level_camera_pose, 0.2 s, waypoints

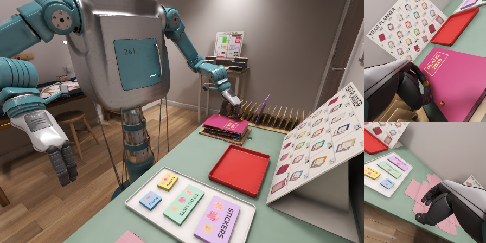R -258 264 306, 0 100 0, 73 0 -69, 33, tips 15 23 124, 21 71 125, 4 71 125. L 225 376 796, 0 100 0, -68 0 73, 4, tips 17 -32 107, 19 -59 108, 6 -44 65. Base. Camera 427, -1 44 90, 100 2 0
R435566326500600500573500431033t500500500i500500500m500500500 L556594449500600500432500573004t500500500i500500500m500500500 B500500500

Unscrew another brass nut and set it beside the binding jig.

L556594449500600500409500540000t503483490i502516490m500499498
